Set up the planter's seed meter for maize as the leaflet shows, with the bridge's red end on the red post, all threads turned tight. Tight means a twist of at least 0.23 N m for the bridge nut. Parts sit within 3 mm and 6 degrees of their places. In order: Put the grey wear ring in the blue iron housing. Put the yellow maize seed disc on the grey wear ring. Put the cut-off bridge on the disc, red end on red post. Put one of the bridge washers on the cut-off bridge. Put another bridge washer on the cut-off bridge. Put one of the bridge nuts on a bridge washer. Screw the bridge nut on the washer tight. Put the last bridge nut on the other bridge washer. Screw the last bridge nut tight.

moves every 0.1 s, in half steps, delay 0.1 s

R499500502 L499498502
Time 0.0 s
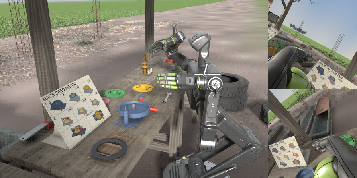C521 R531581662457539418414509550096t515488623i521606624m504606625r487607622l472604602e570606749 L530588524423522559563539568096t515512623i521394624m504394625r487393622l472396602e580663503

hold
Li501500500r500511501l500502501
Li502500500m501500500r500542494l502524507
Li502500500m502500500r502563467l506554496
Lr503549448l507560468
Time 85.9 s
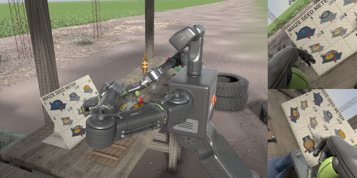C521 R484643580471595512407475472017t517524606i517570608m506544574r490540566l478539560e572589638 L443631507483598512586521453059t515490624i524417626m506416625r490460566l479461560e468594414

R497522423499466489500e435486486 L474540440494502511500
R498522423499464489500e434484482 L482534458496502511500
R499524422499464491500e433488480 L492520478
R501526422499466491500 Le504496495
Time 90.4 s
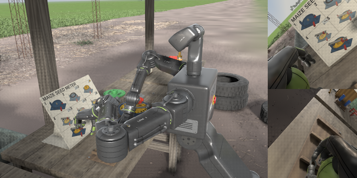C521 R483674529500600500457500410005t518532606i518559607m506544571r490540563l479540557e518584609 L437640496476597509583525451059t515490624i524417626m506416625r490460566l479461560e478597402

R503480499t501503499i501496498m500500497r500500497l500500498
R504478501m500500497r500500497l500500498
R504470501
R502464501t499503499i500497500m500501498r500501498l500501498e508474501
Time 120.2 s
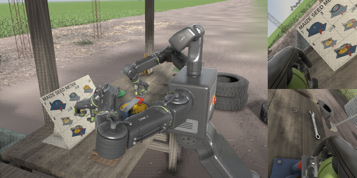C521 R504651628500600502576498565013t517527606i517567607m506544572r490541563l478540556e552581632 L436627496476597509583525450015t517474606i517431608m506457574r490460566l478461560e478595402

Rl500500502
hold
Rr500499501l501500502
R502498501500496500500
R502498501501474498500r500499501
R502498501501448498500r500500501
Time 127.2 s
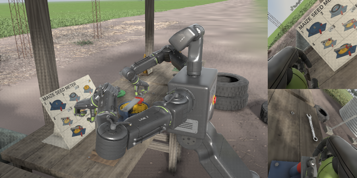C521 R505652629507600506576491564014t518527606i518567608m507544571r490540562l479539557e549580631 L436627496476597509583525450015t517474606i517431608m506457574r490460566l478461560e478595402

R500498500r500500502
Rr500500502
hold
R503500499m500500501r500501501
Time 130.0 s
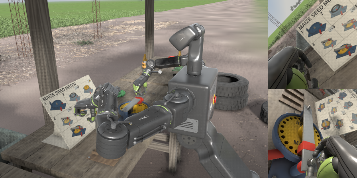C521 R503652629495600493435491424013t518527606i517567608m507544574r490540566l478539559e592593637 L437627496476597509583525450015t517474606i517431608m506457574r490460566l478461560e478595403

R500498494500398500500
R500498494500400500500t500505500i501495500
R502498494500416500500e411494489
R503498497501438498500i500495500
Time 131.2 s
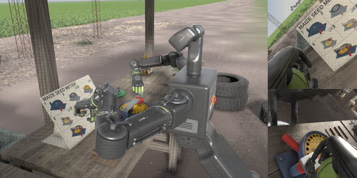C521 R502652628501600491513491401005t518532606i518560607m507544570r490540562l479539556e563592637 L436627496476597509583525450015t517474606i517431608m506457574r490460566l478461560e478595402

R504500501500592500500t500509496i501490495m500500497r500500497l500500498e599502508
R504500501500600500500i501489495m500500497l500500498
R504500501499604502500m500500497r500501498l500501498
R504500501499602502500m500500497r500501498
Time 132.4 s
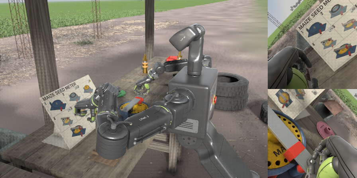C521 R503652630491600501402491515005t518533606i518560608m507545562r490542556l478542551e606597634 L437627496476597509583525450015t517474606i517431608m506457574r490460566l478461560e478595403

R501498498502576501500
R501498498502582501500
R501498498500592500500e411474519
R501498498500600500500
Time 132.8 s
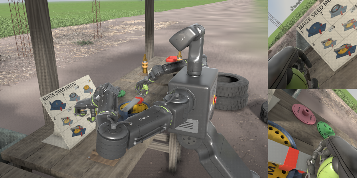C521 R504652630493600505426492567005t517533606i518560608m507545562r490542556l478542551e600596636 L437627496476597509583526450015t517474606i517431608m506457574r490460566l478461560e478595403

R501498498503602499500e368464510
R499498497501604498500
R499498497501604498500
R499500497501604498500e387480483
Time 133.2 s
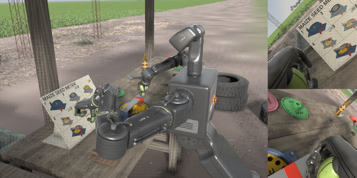C521 R505652629499600508493492599005t517532607i518560608m507545562r490542556l478542551e575590638 L437627495476597509583525450015t517474606i517431608m506457574r490460566l478461560e478595403

R499500497501602498500e401458475
R501498498501598498500t501507497i502492496e413452469
R501498498501582498500t500502499i500498499e437464473
R500498500501562498500t500499500i500501500
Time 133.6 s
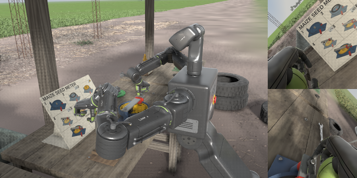C521 R505652629505600507561491579005t517532607i518560608m507545562r490542556l478542551e554583633 L436627495476597509583525450015t517474606i517431608m506457574r490460566l478461560e478595403

R502498501500534500500t500496501i499503500e482496492
Rt500494500i499506499m500500501
Rt500494501i499506499m500499505r500498503l500499501
Rt501498500i500504500m500498507r500498506l501498505
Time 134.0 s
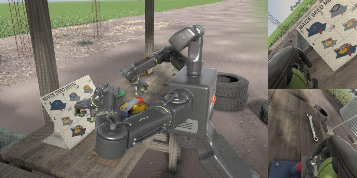C521 R505652629506600506576491564012t517527607i517565608m507545563r490542556l478542551e549581631 L436627496476597509583525450015t517474606i517431608m506457574r490460566l478461560e478595402

Rt501501499i500501500m500498508l500498504
Rm500500506l501498505
R500498500500486500500r500500502l501499504
R502498501500464500500m499501502r500500502l501500504
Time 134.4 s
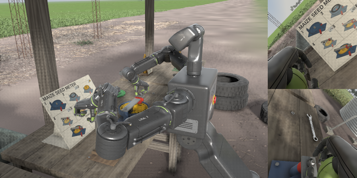C521 R505652629506600506575491565013t518527606i517567608m507543572r490540562l478539556e549581631 L436627496476597509583525450015t517474606i517431608m506457574r490460566l478461560e478595402

R504498501500438500500r500500502l500500502
R503498503500416500500m500500501r500500502l500500501e547486512
R501498503500404500500r500500502
R501496503500402500500
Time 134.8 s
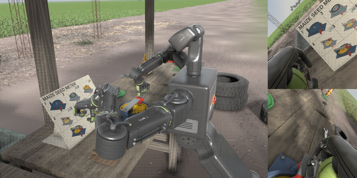C521 R504652629503600508533491594013t518528606i517567608m506544574r490540565l478539559e556580633 L436627496476597509583525450015t517474606i517431608m506457574r490460566l478461560e478595402

R501498503500402500500e602530522
R501498503500402500500e622554520
R501498503500402500500
R499498504500402500500
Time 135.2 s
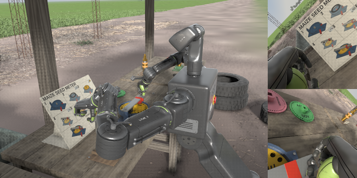C521 R504652630497600508462492592013t518528606i517567608m506544574r490540566l478539559e577585638 L436627496476597509583526450015t517474606i517431608m506457574r490460566l478461560e478595402

R499498502502406501500
R499498502499412502500
R499498502497418501500
R499498502499426502500
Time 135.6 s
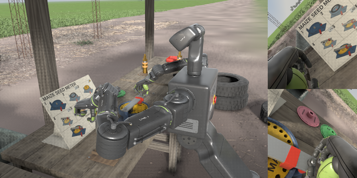C521 R503652630493600504412492546013t518528606i517567608m506544574r490540566l478539559e601595635 L437627496476597509583525450015t517474606i517431608m506457574r490460566l478461560e478595403

R499498502500430500500
R497498501500430500500
R498498499500432500500
R498498499500432500500
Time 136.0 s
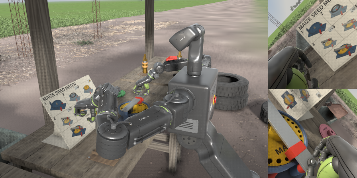C521 R503652630492600500400492496013t518528606i517567608m506544574r490540566l478539559e606597634 L437627496476597509583525450015t517474606i517431608m506457574r490460566l478461560e478595403

R499498497500428500500
R497496495499422502500
R497496495499420502500t500505500i501495500
R497496495499428502500
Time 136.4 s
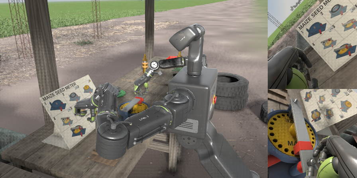C521 R503651629493600495417492445012t518528606i517567608m506544574r490540566l478539559e599595636 L437627496476597509583526450015t517474606i517431608m506457574r490460566l478461560e478595403

R499498496500442500500i500495500
R501498496500466500500t500498500i500495500
Ri500499500
Rt500501499i501498498m500500499r500500499
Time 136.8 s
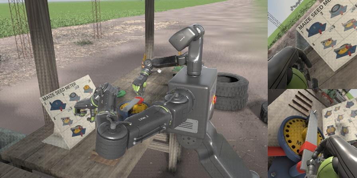C521 R502651629495600493441491420007t518530606i518561608m506544574r490540566l478539559e588593638 L436627496476597509583525450015t517474606i517431608m506457574r490460566l478461560e478595403

Rt500507497i501494496m500500497r500500497l501500498
Rt501511496i502490495
Rm500500497r500500497l501501497
R501498498500512500500t501510496i502490496m500500497r500500497
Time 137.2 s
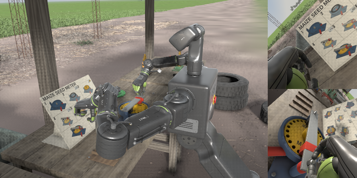C521 R502651629495600493441491420005t518531606i519560607m506544571r490540563l479539557e588593638 L437627496476597509583525450015t517474606i517431608m506457574r490460566l478461560e478595403

R503498499500534500500t501511495m500500497l501500498
R502500501500556500500m500500497r500500497l500500498
R504502501500572500500m500500497l500500498
R504502501500580500500
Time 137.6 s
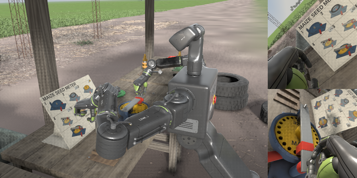C521 R502651629493600495420491441004t518532607i520560607m507544567r490540560l479540554e594594637 L437627496476597509583525450015t517474606i517431608m506457574r490460566l478461560e478595403

R504502501500576500500m500500497r500501498l500501498
R504502499500570500500
R503502499500570500500
R503502499500570500500m500501498r500501499l500501499
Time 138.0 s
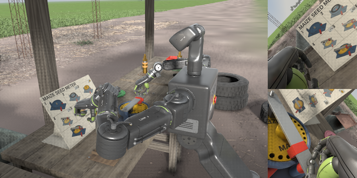C521 R503651630492600499401492491004t517532607i520560608m507544564r490541558l478541552e605597634 L437627496476597509583525450015t517474606i517431608m506457574r490460566l478461560e478595403

R503502499500570500500
R503502499500572500500
R503500499500578500500r500501499l500500499
R503500499500582500500e440480516
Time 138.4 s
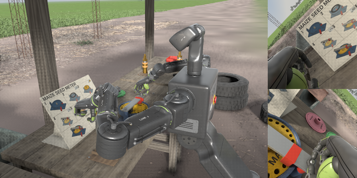C521 R504651630492600503410492543005t517532607i520560608m507545562r490542557l478542552e605597634 L437627496476597509583526450015t517474606i517431608m506457574r490460566l478461560e478595403

R503500499500590500500
R501500498502596501500e387466517
R501500498502600501500
R503500499501600498500
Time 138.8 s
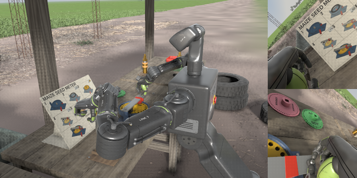C521 R504651630496600507456491590005t517532607i520560608m507545562r490542556l478542551e588592638 L437627496476597509583525450015t517474606i517431608m506457574r490460566l478461560e478595403

R501500498501600498500e379480491
R501502498501600498500e391482484
R501502496500600500500e403468476
R501502496500600500500t502508496i500492496e413458469
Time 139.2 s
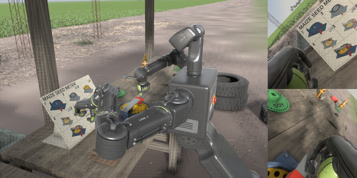C521 R505651629502600508528492596005t517532607i520560608m507545562r490542556l478542551e563587636 L436627495476597509583526450015t517474606i517431608m506457574r490460566l478461560e478595403

R503500499501584498500t501503499i500496499e436466472
R503500499501564498500t500499500i501501500e456478479
R503500499500538500500t500497500i501503500
Rt499495500i500505500
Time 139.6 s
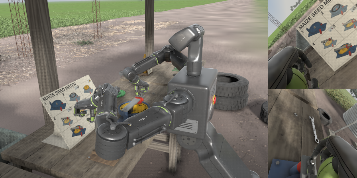C521 R505651628507600506574491567006t517532607i520561608m507545562r490542556l478542551e549580631 L436627495476597509583525450015t517474606i517431608m506457574r490460566l478461560e478595403

Rt500494501i499506500m500499505r500498503l500499501
Rt500498500i498504500m500498507r500498506l501498505
Rm500499509r500500505l501499504
Ri499500500m500500506r500500503
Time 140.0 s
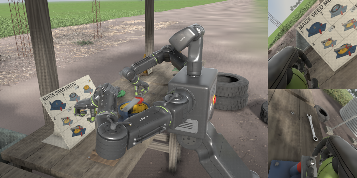C521 R505652628507600506576491564013t517527607i518567608m507543568r490540560l478540554e549580631 L436627496476597509583525450015t517474606i517431608m506457574r490460566l478461560e478595402

R502498501500490500500m500501504r500500502l500500502
R504498501500468500500r500500502
R503498503500442500500r500500502l500500502e527486507
R503498503500416500500m500500501r500500502l500500502
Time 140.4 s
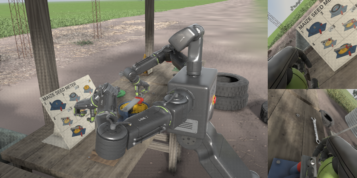C521 R505652629506600507564491576013t517527607i518567608m507544573r490541563l478540556e550580631 L436627496476597509583525450015t517474606i517431608m506457574r490460566l478461560e478595402

R501498503500402500500r500500502
R501498503500398500500l500500502
R499498502500398500500r500499501e607538526
R499498502500398500500e626564521
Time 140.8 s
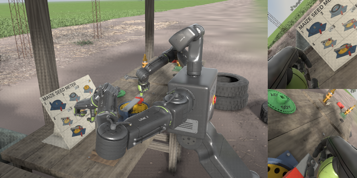C521 R504652629500600508498492600013t517527607i518567608m507544574r490541565l478540559e564579635 L436627495476597509583525450015t517474606i517431608m506457574r490460566l478461560e478595402

R501498504500398500500l501499501
R501498504502398501500
R499496502501402503500
R500498500499410502500
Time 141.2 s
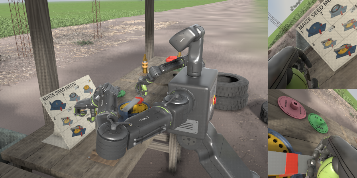C521 R504652630495600507430492571013t517527607i518567608m507544574r490540566l479539560e591591637 L437627496476597509583525450015t517474606i517431608m506457574r490460566l478461560e478596403

R499500502498418499500
R499498502500426500500
R497498501499432502500
R497498501497434501500
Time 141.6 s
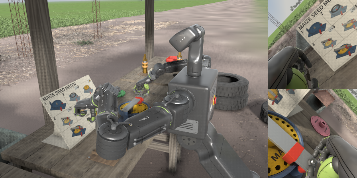C521 R503652629492600502402492519013t517527607i518567608m507544574r490540566l479539560e605598634 L437627496476597509583525450015t517474606i517431608m506457574r490460566l478461560e478596403

R497498501500434500500
R498498499500432500500
R499498497500430500500
R499498497500422500500
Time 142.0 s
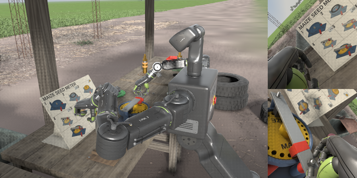C521 R503652630492600497405492471013t517527607i518567608m507544574r490540566l479539560e604597635 L437627496476597509583525450015t517474606i517431608m506457574r490460566l478461560e478596403

R497498495500412500500
R498498493499404502500
R498498493499400502500
R500496494500398500500
